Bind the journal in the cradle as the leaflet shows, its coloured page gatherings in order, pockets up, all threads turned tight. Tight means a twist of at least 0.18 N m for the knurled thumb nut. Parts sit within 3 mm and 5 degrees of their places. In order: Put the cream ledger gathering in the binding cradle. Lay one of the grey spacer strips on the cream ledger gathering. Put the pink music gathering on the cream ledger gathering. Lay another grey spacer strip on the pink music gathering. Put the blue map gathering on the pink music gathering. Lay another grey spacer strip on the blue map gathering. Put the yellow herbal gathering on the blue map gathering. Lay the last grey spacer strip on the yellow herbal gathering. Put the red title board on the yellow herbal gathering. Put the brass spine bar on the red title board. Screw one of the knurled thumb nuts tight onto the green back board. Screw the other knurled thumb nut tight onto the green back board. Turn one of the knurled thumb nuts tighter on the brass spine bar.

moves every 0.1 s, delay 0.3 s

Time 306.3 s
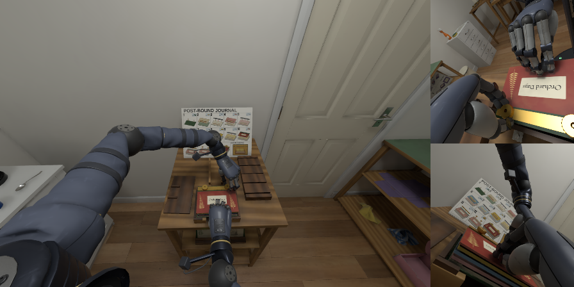C539 R503637323498569572498428569000t512549622i522549625m503553628r487546621l472549609e549635205 L517636348505600494435508575021t516468625i523435625m506431625r490460566l479461559e438563335

Lt505471488i498521493
L502500498m500499501
hold
hold
L502500498499508500500e511498502
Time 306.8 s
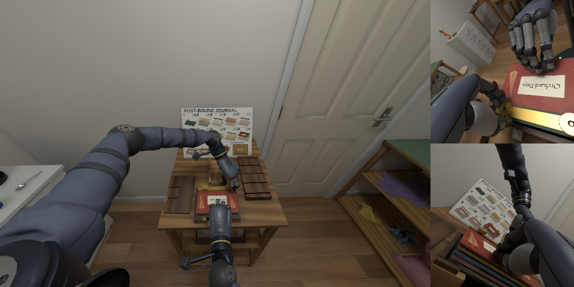C539 R503637323498569572498428569000t512549622i522549625m503553628r487546621l472549609e549635205 L517636348505600495435507575018t515464625i523431626m506430625r490460566l479461559e438563335

L503500499499515500500
L504500499500518500500
L503500498500518500500
L502500498499512500500t501471488
hold
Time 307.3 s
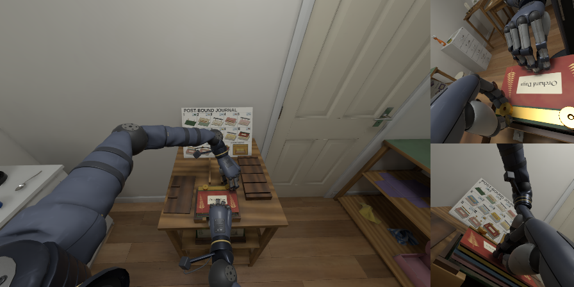C539 R503637323498569572498428569000t512549622i522549625m503553628r487546621l472549609e549635205 L517635348505600494443508582018t516464625i522431626m506431625r490460566l479461559e442562335

L501500498500501500500
hold
hold
L502500498499507500500
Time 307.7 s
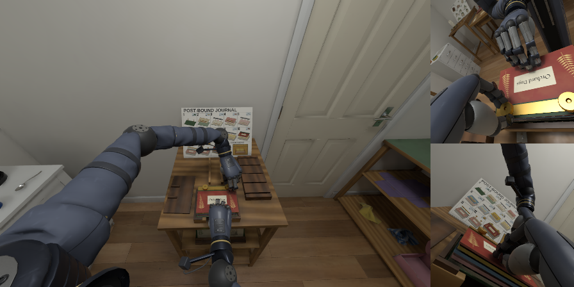C539 R503637323498569572498428569000t512549622i522549625m503553628r487546621l472549609e549635205 L518635348504600493457508590019t518464625i521431626m506431625r490460566l479461559e448563335

L502500498499513500500
L503500498500515500500
L503500498500515500500
L502500498500510500500
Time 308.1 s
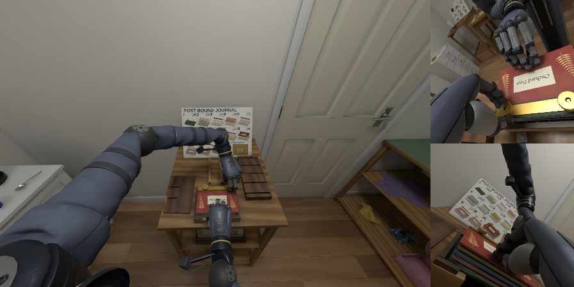C539 R503637323498569572498428569000t512549622i522549625m503553628r487546621l472549609e549635205 L518635348503600493461508592019t518464625i521431626m506430626r490460566l479461559e449563335

Lt498471488e505498500
hold
L501500498
L501500498499502500500
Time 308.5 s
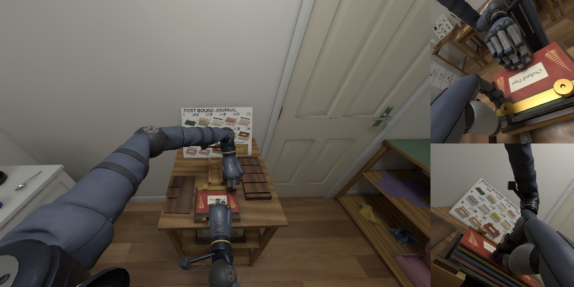C539 R503637323498569572498428569000t512549622i522549625m503553628r487546621l472549609e549635205 L518635348502600493478507597020t520465625i521431626m506429626r490460566l479461559e455564335

L502500498499508500500
L502500497499514500500
L502500497500516500500
L502500497500516500500
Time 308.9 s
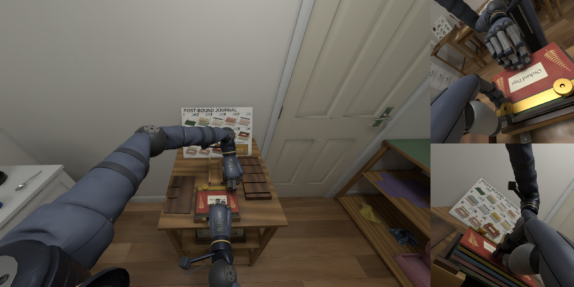C539 R503637323498569572498428569000t512549622i522549625m503553628r487546621l472549609e549635205 L518635348502600493479508597020t520465625i521431626m506429626r490460566l479461559e456564335

L502500497499510500500
L501500498499504500500
L501500498
hold
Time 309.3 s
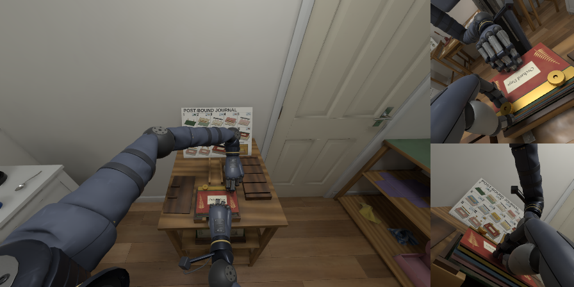C539 R503637323498569572498428569000t512549622i522549625m503553628r487546621l472549609e549635205 L518635348500600493500507600020t520465625i521431626m506429626r490460566l479461559e462564335

L501500498499502500500
L501500497499507499500e509497500
L501500497500513499500
L502500496500516500500
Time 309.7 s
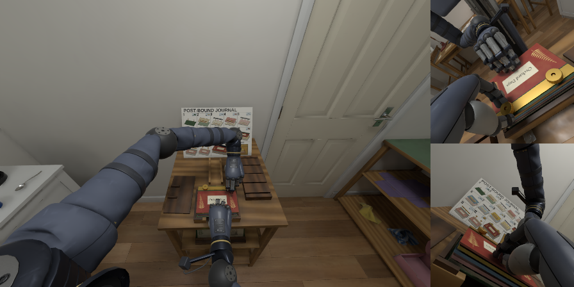C539 R503637323498569572498428569000t512549622i522549625m503553628r487546621l472549609e549635205 L519635348500600492503508600020t520465625i521431626m506429626r490460566l479461559e463565334

L502500496499515500500
L501500497499509500500
hold
hold
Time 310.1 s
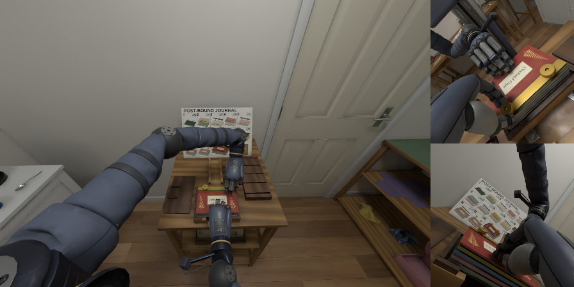C539 R503637323498569572498428569000t512549622i522549625m503553628r487546621l472549609e549635205 L519636347499600493520507598020t521465626i521431626m506429626r490460566l479461559e467564334

Lt498485495i500511497
Lt500499500i500500501
Lt500501500i500498500m500498500
Lt499502500i500497500m500497500
L500501499500501500500t499502499i500496499m500495500
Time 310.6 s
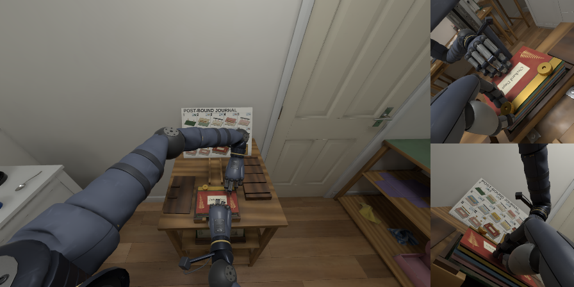C539 R503637323498569572498428569000t512549622i522549625m503553628r487546621l472549609e549635205 L519636347499600492525508597021t521465626i521431626m506429626r490460566l479461559e469564333

Lt497509499i500494500m500494500
Lt495511498i502497500m500498500
L500500500t494509499i502501500m500502500
Lt496503499i502505499m500506499
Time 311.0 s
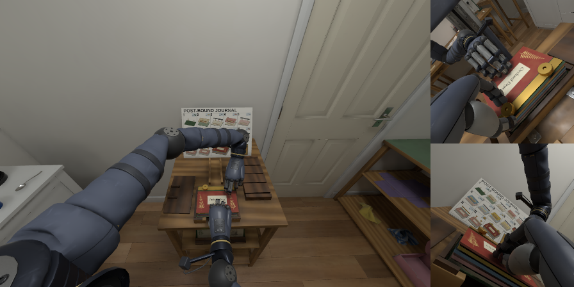C539 R503637323498569572498428569000t512549622i522549625m503553628r487546621l472549609e549635205 L519636347498600492525508596029t522470626i521427625m506425626r490460566l479461559e469564334

Lt498499500i501504500
hold
hold
hold
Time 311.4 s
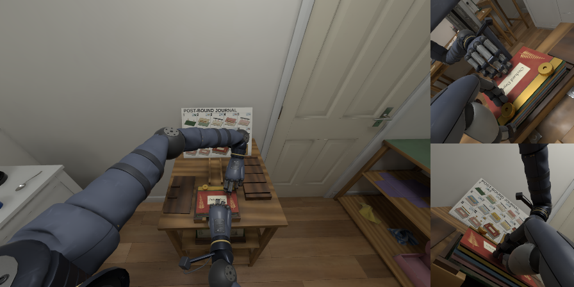C539 R503637323498569572498428569000t512549622i522549625m503553628r487546621l472549609e549635205 L519636347498600492526508596036t516479624i523428625m506427626r490460566l479461559e469564334

hold
L498500500
L497499500
L497496500
L498492500
L496490500500496500500
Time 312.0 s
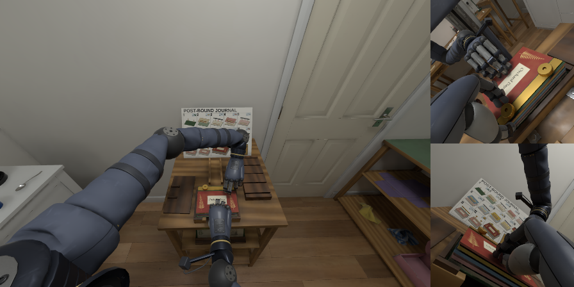C539 R503637323498569572498428569000t512549622i522549625m503553628r487546621l472549609e549635205 L518636347498600492526508596034t516477624i523429626m506429625r490460566l479461559e469564334

L491490500500490500500
L483492500499482500500e467492505
L475496501499474500500e454492504
L470499501500468500500
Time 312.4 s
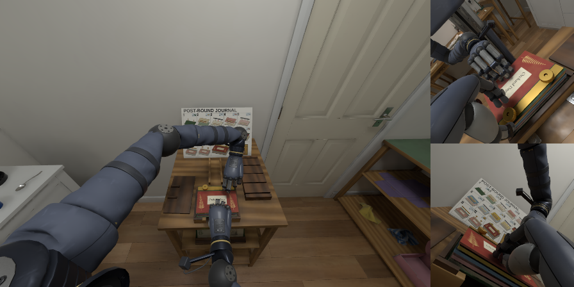C539 R502637323498569572498428569000t512549622i522549625m503553628r487546621l472549609e549635205 L517632347499600493521507597034t516477624i523429626m506429625r490460566l479461559e466562335

L468500501500465500500
L469500501500465499500
L470501500499467500500e441495485
L475504500499473500500e457495487
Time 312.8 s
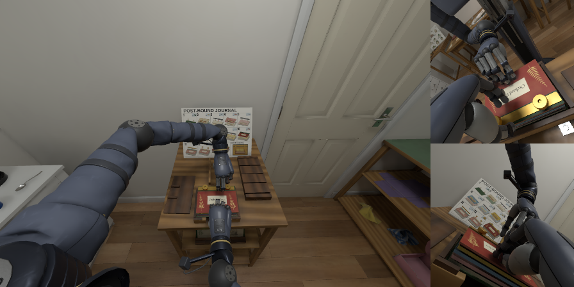C539 R503637323498569572498428569000t512549622i522549625m503553628r487546621l472549609e549635205 L506631347502600493480507598034t516477624i523429626m506429625r490460566l479461559e446559336

L484507501500482500500
L492509501500490500500
L497510500
L500509500
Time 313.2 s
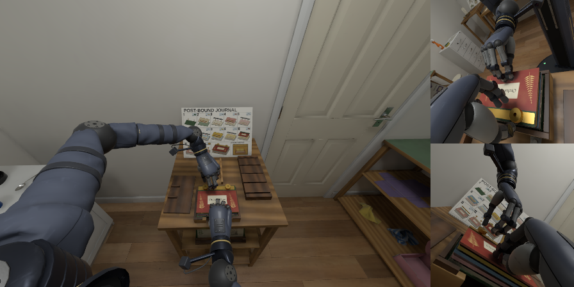C539 R503637323498569572498428569000t512549622i522549625m503553628r487546621l472549609e549635205 L494631347505600494439508579034t516477624i523429626m506429625r490460566l479461559e422557331

L500505501
L500502501
L500501500
hold
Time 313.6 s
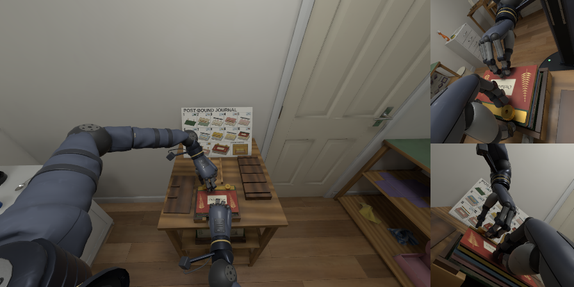C539 R503637323498569572498428569000t512549622i522549625m503553628r487546621l472549609e549635205 L493635347505600494435508575034t516477624i523429626m506429625r490460566l479461559e418559329

hold
Lt501487500i498508501
Lt502476496i498516495
Lt503475496i498517495
Lt503472492i499516494
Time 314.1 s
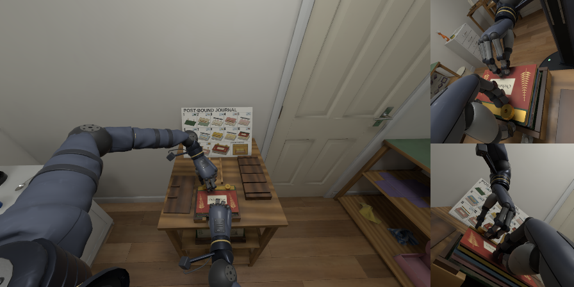C539 R503637323498569572498428569000t512549622i522549625m503553628r487546621l472549609e549635205 L493635347505600494435508575033t516477624i523429626m506429625r490460566l479461559e419559329

Lt504469489
Lt504466487
Lt505466486
Lt506466486
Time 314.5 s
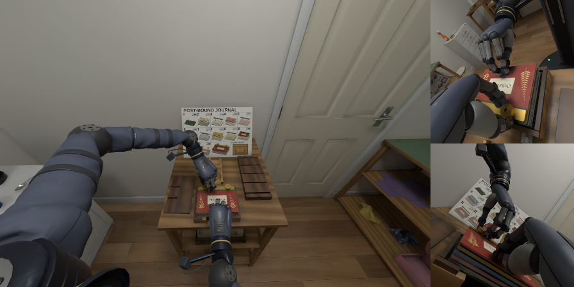C539 R503637323498569572499428569000t512549622i522549625m503553628r487546621l472549609e549635205 L493635347505600494435508575021t514467625i523434625m506429625r490460566l479461559e419559329

Lt508467486
hold
hold
L501500496499507500500
L501500496499515500500
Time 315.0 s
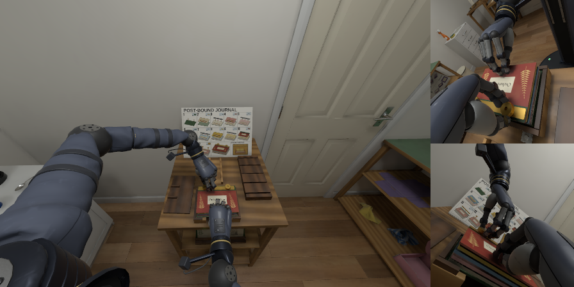C539 R503637323498569572499428569000t512549622i522548625m503553628r487546621l472549609e549635205 L493635348505600495434508575017t512463625i523432626m506429625r490460566l479461559e419559329

L501500496500518500500
L501500496500517500500
L501500496499511500500
hold
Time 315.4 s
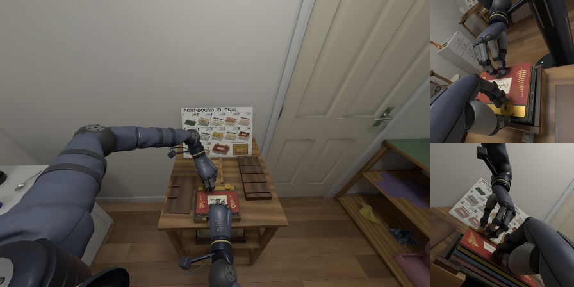C539 R503637322498569572498428569000t512549622i522548625m503553628r487546621l472549609e549635205 L492635348505600494445508583018t513463625i523431626m506429625r490460566l479461559e421560330

hold
L501500496499508500500e509497503
L501500496499515500500
L502500496500517500500
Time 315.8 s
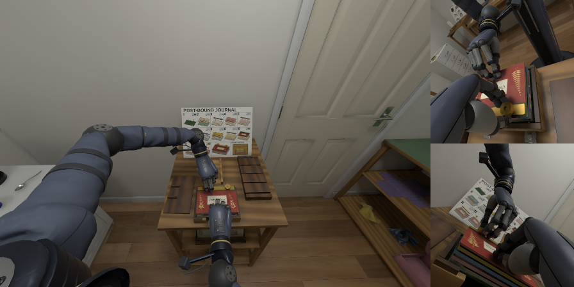C539 R503637322498569572498428569000t512549622i522548625m503553628r487546621l472549609e549635205 L492635347504600493455508589018t514463625i523431626m506429625r490460566l479461559e425560331

L501500496500516500500
L500500496499510501500
hold
hold
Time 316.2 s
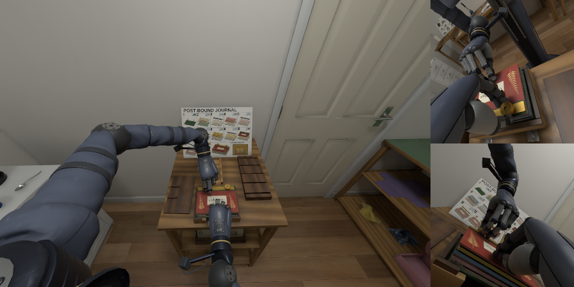C539 R502637322498569572498428569000t512549622i522548625m503553628r487546621l472549609e549635205 L493635347503600493473507596019t517464625i523430626m506429625r490460566l479461559e430560333

L500500496499509500500
L501500496499517500500
L502500496499519500500
L504500496499518500500e518498503
